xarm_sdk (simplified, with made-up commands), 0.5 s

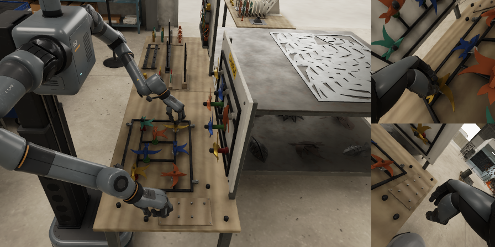R 421 -442 131, 2 0 -100, 99 17 2, 26, tips 16 25 124, 25 68 125, 6 68 124, -13 40 66. L 474 140 64, 4 -2 -100, -94 34 -5, 11, tips 16 -32 124, 25 -60 125, 6 -59 125, -14 -43 57. Base. Camera 485 -966 913, 3 79 -62, 100 -1 4
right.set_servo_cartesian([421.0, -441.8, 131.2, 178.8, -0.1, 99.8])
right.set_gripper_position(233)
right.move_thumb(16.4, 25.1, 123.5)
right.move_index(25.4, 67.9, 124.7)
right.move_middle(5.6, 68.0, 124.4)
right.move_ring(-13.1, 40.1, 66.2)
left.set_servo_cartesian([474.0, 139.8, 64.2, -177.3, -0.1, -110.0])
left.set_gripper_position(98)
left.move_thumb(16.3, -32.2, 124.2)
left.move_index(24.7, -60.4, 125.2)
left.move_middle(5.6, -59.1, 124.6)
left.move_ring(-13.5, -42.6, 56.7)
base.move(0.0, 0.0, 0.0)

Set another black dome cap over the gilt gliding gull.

right.set_servo_cartesian([420.8, -441.9, 131.3, 178.8, -0.1, 99.8])
right.set_gripper_position(236)
right.move_thumb(16.3, 25.3, 123.5)
right.move_index(25.8, 67.4, 124.7)
right.move_ring(-13.3, 39.9, 66.0)
left.set_servo_cartesian([474.3, 139.4, 59.8, -177.3, -0.1, -110.0])
left.set_gripper_position(185)
left.move_thumb(16.2, -27.2, 123.8)
left.move_index(24.8, -65.7, 124.8)
left.move_middle(5.6, -64.4, 124.3)
left.move_ring(-13.5, -41.3, 56.7)
